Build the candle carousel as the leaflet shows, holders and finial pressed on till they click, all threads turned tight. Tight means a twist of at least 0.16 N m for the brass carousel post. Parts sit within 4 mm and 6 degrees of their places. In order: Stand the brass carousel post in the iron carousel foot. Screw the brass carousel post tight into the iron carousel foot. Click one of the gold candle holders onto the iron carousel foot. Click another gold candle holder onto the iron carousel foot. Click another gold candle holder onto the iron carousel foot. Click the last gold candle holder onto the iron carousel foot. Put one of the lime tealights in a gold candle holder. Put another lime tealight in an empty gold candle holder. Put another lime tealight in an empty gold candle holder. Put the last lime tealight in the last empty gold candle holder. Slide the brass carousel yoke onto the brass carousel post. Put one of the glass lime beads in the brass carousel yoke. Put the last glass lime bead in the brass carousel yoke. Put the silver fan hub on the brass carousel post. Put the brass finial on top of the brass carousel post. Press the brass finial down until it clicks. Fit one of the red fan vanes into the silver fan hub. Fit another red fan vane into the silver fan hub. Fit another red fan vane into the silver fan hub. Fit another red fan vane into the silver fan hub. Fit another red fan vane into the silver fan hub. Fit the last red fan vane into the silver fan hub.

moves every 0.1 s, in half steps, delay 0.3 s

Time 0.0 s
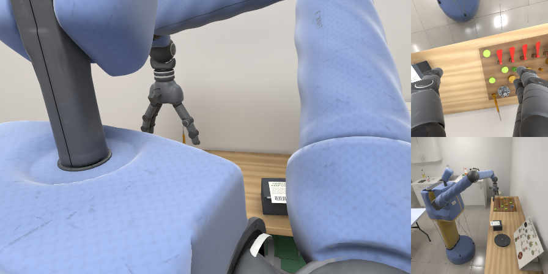C524 R467595466500600499410500544152t500408677i515590678m485590678e551484397

R499498498
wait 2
Re500500504
Re501498506
Re500498509
Re501498511
R496500497e501496511
Re501494511
R499500498e503492510
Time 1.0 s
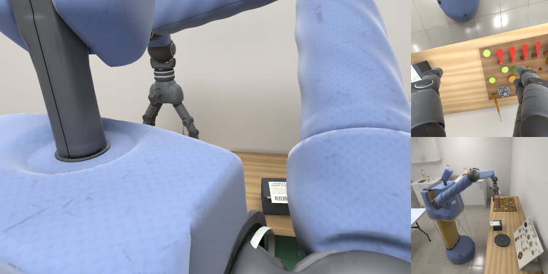C524 R467595466500600499410500544152t500408677i515590678m485590678e551483399

Re504490511
Re503490514
Re503490514
Re503490514
Re503488514
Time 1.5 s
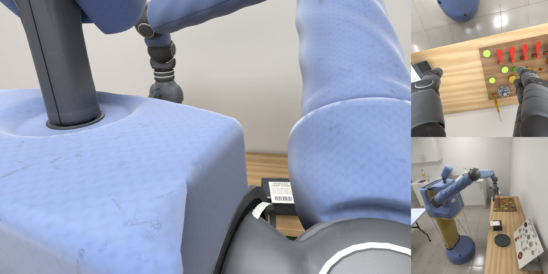C524 R467595466500600499410500544152t500408677i515590678m485590678e552480401

Re502488515
Re502486515
R499500498e502486515
Re502486515
Re502488515
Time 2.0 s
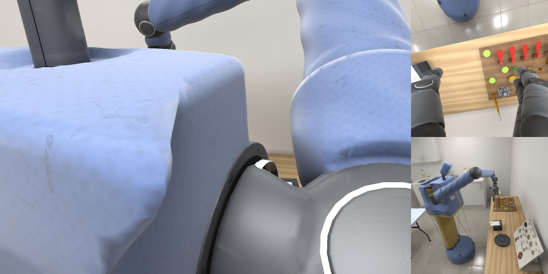C524 R467595466500600499410500544152t500408677i515590678m485590678e552475405

Re501488513
Re501488513
Re501488513
Re501488513
Re501488513
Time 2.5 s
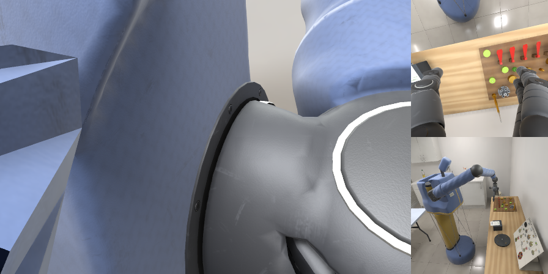C524 R467595466500600499410500544152t500408677i515590678m485590678e552471408

R497498499e501488513
Re498488513
R499498498e500488512
Re500488512
R499496498e499488510
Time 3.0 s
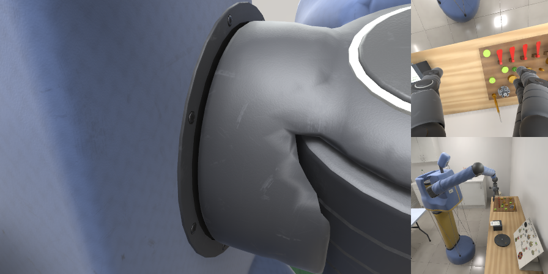C524 R467595466500600499410500544152t500408677i515590678m485590678e552466411

Re499490510
Re499492510
Re499490510
Re499488510
Re498490508
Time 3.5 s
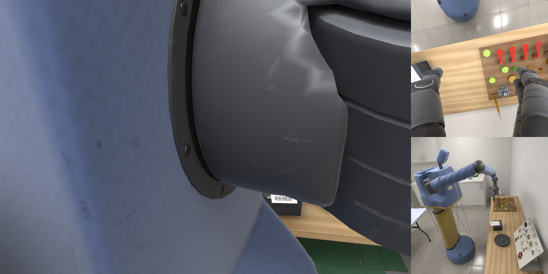C524 R467595466500600499410500544152t500408677i515590678m485590678e551462414

Re499494507
Re498496505
Re498496505
R499496498
Re499500503
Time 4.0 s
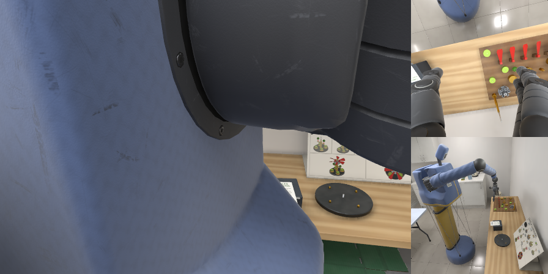C524 R467595466500600499410500544152t500408677i515590678m485590678e551459416

hold
hold
hold
hold
hold
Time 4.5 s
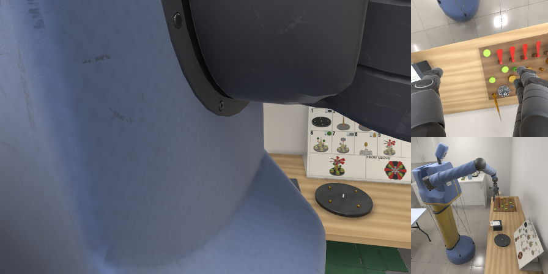C524 R467595466500600499410500544152t500408677i515590678m485590678e551458416

hold
R501496497
B500501500
R503498496 B500502500
R502498495 B500503500
R503498494 B500503500
R504498495 B500504500
R506498494 B500504500
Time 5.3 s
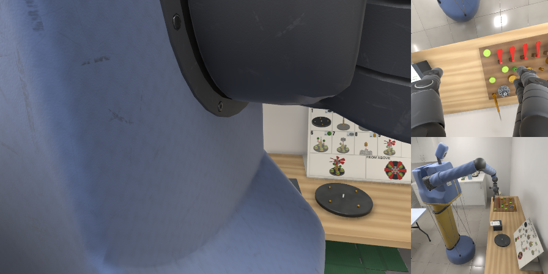C524 R467595466500600499410500544152t500408677i515590678m485590678e551458416

R508498493 B500504500
R508496493 B500505500
R508496493 B500506500
R510498492 B500506500
R510498492 B500506500
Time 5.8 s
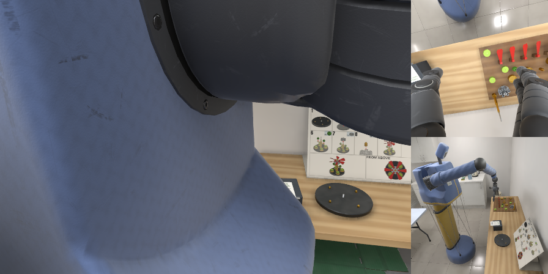C524 R467595466499600499410500544152t500408677i515590678m485590678e551458417

R511498491 B500507500
R513498490 B500508500
R513498490 B500508500
R514498492 B500509500
R513498490 B500509500
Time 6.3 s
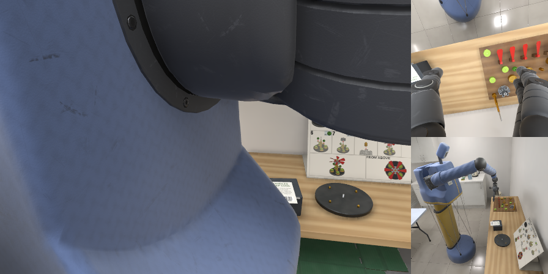C524 R467595465499600499410500544152t500408677i515590678m485590678e551457417

R515498490e514496497 B500509500
R517498489e514494497 B500510500
R519498489 B500511500
R518498488 B500511500
R517498489 B500511500
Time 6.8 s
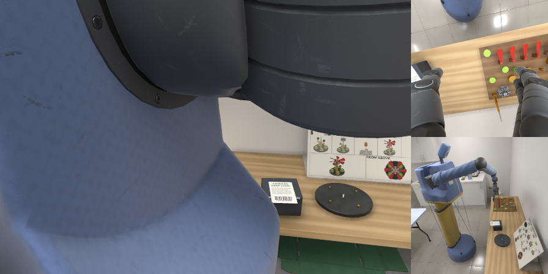C524 R467595466499600499410500544152t500408677i515590678m485590678e551456418

R518498488 B500511500
R521498488 B500512500
R522498486 B500513500
R520498487 B500513500
R521498488 B500513500
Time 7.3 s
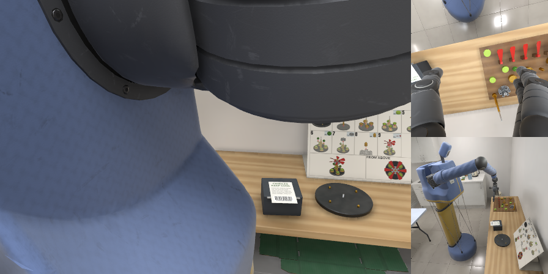C524 R468595465499600499410500544152t500408677i515590678m485590678e552455419

R522498486e520496491 B500513500
R522498486e517492490 B500514500
R524496485e520498491 B500514500
R524498485 B500514500
R524498485 B500515500
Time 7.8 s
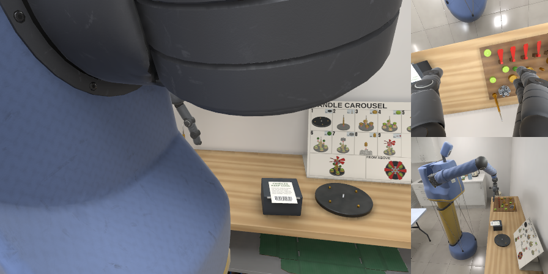C524 R468595465499600499410500544152t500408677i515590678m485590678e551454420

R524498486 B500516500
R524498486 B500515499
R524498485 B500515500
R527498483 B500516500
R525498484e521496488 B500516500
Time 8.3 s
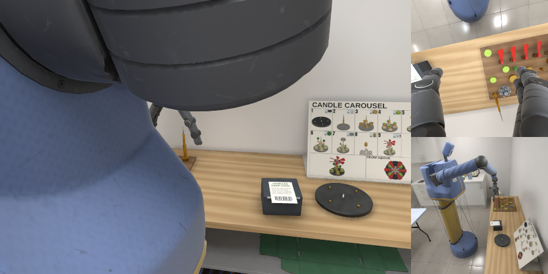C524 R468595465499600499410500544152t500408677i515590678m485590678e551453420

R528498484e520492487 B500516500
R528498484e524498486 B500516500
R527498483 B500517500
R527498483 B500517500
R528498484 B500517500
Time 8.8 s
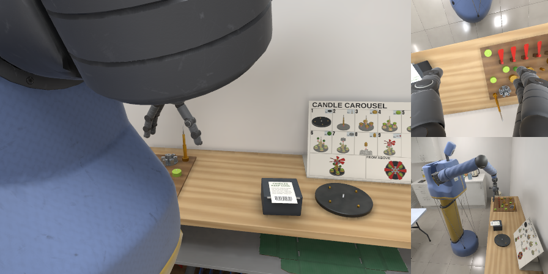C524 R469595465499600499410500544152t500408677i515590678m485590678e550451420

R528498484 B500517500
R530498484 B500517500
R529498482e527498483 B500517500
R529498482e523494483 B500518500
R529498482 B500518499
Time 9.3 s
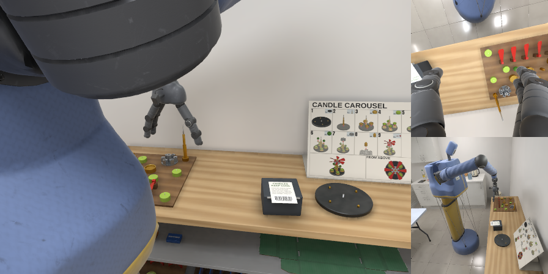C524 R469595465499600499410500544152t500408677i515590678m485590678e550451420

R527498483 B500517499
R530498484 B500518500
R530498484 B500518500
R528498484 B500518500
R529498482 B500518500
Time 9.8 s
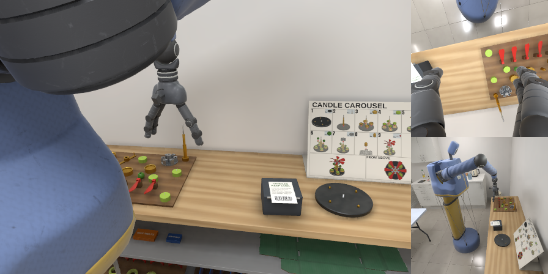C524 R469595465499600499410500544152t500408677i515590678m485590678e549450419

R529498482e523498480 B500517500
R529496482e522494478 B500517500
R527496483 B500517500
R529498482 B500517500
R530498484 B500517500
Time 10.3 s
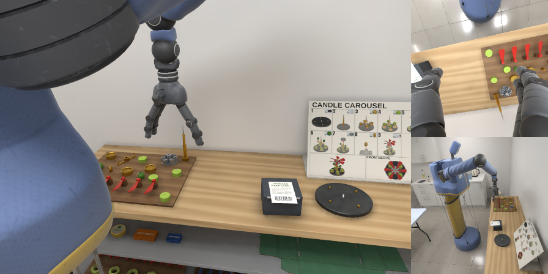C524 R469595465499600499410500544152t500408677i515590678m485590678e547449417

R528498484 B500518500
R528498484 B500517500
R527498483e521500479 B500517500
R527498483e520496478 B500517500
R525498484 B500517500
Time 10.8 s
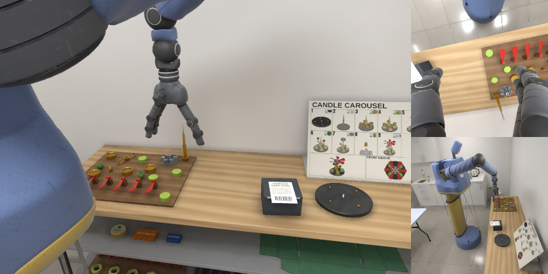C524 R470595464499600499410500544152t500408677i515590678m485590678e546449415

R527498483 B500516500
R528496484 B500516500
R526498485 B500516500
R524498485 B500516500
R524496485 B500515500
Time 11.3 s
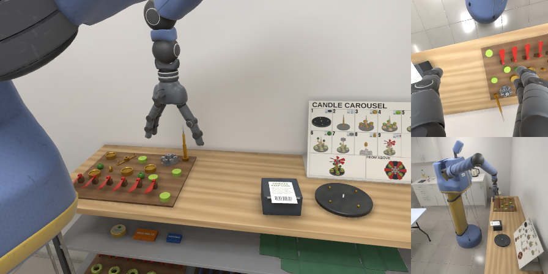C524 R470595464499600499410500544152t500408677i515590678m485590678e544448412

R524496485e516498480 B500515500
R525498484 B500515500
R524498485 B500515500
R524498485 B500514500
R523498487 B500514500
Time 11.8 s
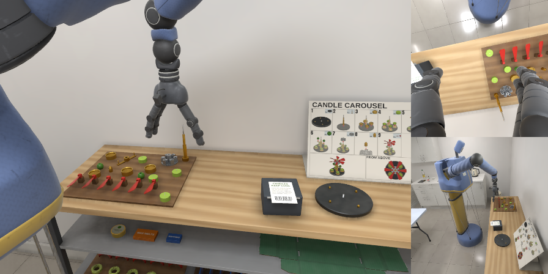C524 R470595464499600499410500544152t500408677i515590678m485590678e542447410

R523498487 B500514500
R520498487 B500513499
R518498488e511500483 B500513500
R520498487 B500513500
R518496488 B500512500
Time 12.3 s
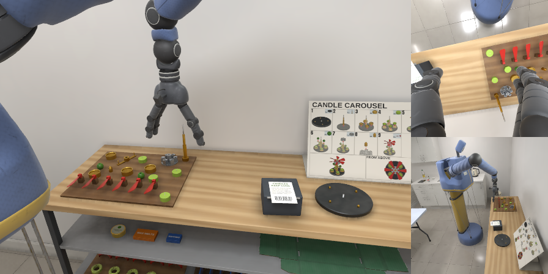C524 R470595464499600499410500544152t500408677i515590678m485590678e540448407

R518496488 B500512500
R517498489 B500511500
R517498490 B500510500
R517498490 B500511500
R515498490 B500510500
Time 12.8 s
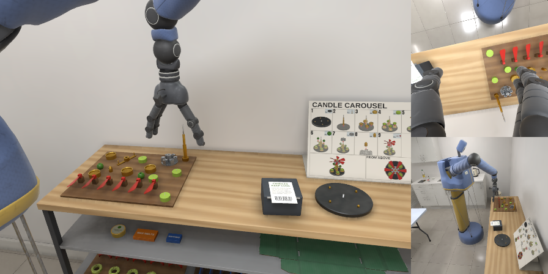C524 R470595464499600499410500544152t500408677i515590678m485590678e538448404

R513496490 B500509500
R513496490e507498484 B500509500
R513498490 B500509500
R511498491 B500509500
R511496491 B500508500
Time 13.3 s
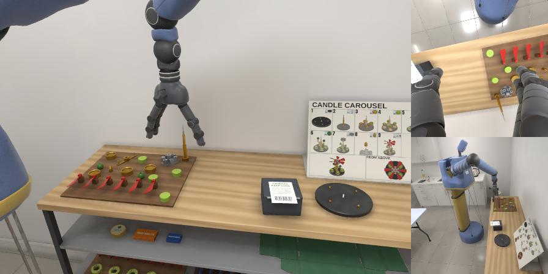C524 R470595464499600499410500544152t500408677i515590678m485590678e536447402

R510498492 B500507500
R510498492 B500507500
R510498492 B500506500
R508496493 B500506500
R506496494 B500505500
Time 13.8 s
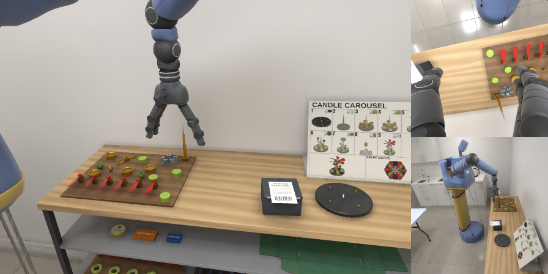C524 R470595464499600499410500544152t500408677i515590678m485590678e534448400

R504498495 B500505500
R504498495 B500504500
R503498496 B500503499
R503496496 B500503500
R503496496 B500503500
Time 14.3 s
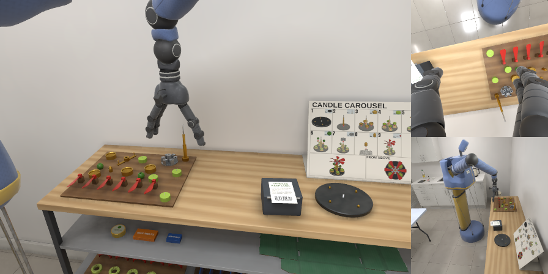C524 R470595464499600499410500544152t500408677i515590678m485590678e533448399

R501498497 B500502500
R499498498 B500502500
hold
R497496499
hold
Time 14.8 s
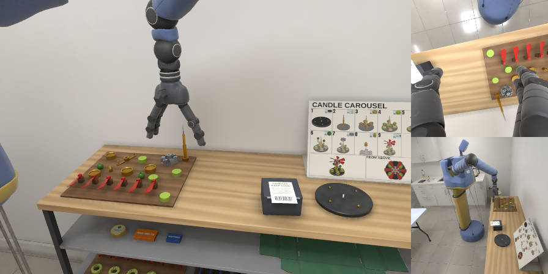C524 R471595464499600499410500545152t500408677i515590678m485590678e533448398

R498498497
hold
hold
R495488507t500501500i500499500m500499500e505508497
R495482519t500510500i500490500m500490500e505520502
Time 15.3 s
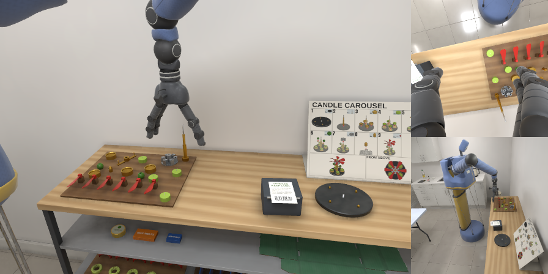C524 R471595464499600499410500545152t500408677i515590678m485590678e533448398

R492492548t500512500i500488500m500488500e510552517
R491506578t500511499i500489499m500489499e499568544
R489514600t500508499i500490499m500490499e478544567
R486514611502498499500t500507500i500489500m500489500e460524580
R483512614t500506500i500488500m500488500e453518581
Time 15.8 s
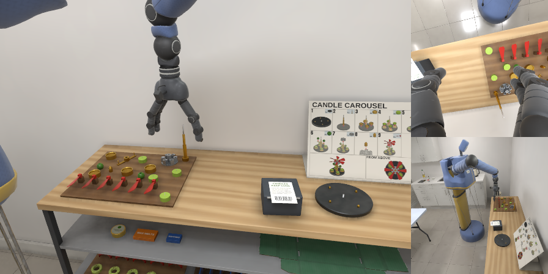C524 R470593471499600499410500544138t500419677i515579679m485579679e533457403

R482512613t500506500i500488500m500488500e451522580
R485512613t500507500i500488500m500488500e450522576
R489514609t500508500i500488500m500488500e448524572
R489512604503498498500t500509500i500488500m500488500e448524568
R488512586t500509500i500488500m500488500e452524558
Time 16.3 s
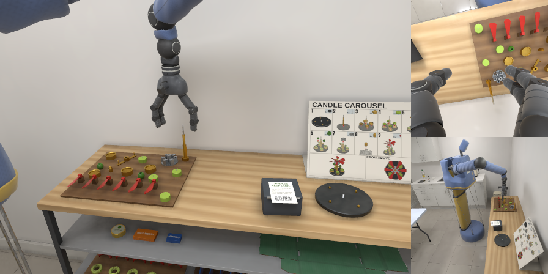C524 R467598502499600498410500544110t500430677i515562678m485562678e520461425

R491516558t500509500i500488500m500488500e466522542
R495518528t500509500i500488500m500488500
R498510508t500509500i500488500m500488500
R499502498t500511500i500495500m500495500
Rt500512500i500495500m500495500
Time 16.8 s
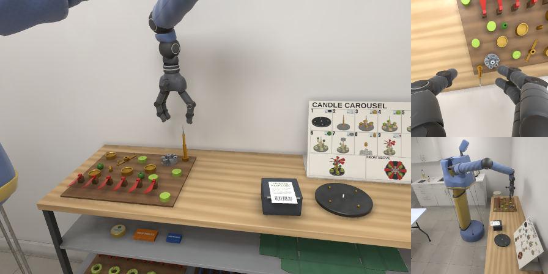C524 R465603525500600499410500543078t500443677i515544678m485544678e509466439

Rt500512500i500496500m500496500
Ri500499500m500499500
Rt500507499i500493499m500493499
R495496498t500503500i500499500m500499500
R494494497t500507499i500495499m500495499
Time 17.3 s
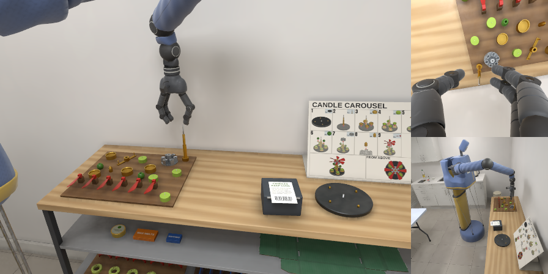C524 R465604525500600500410500543051t500460677i515534678m485534678e509467439

R495494498t500502500i500502500m500502500
hold
hold
hold
R499500503
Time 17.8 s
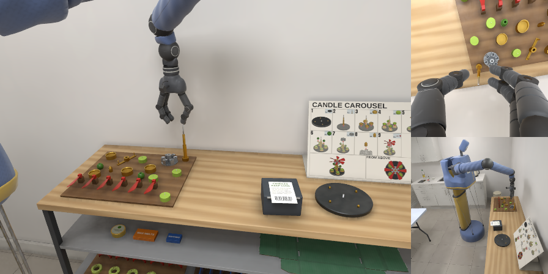C524 R464604525500600500410500543041t500467676i515531678m485531678e509467439

R504506507500498500500
R510536517500496500500
R517568527500494500500
R519584531500492500500e477560533
R519580531502494499500
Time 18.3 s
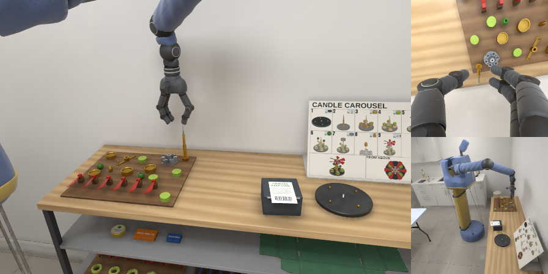C524 R466607528500600500409500542044t500466676i515532678m485532678e508469440

R511562519503496498500
R504538507
R500514500
hold
hold
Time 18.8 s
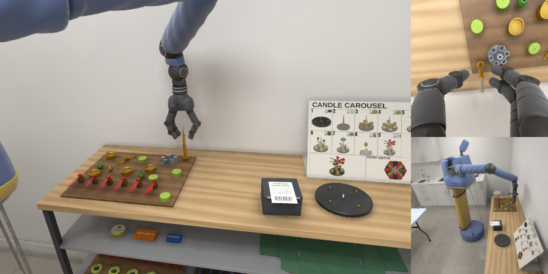C524 R470627534500600500407500537044t500466676i515532678m485532678e504482446

hold
R497512502
R498526501
R497538499
R497538499499498498500
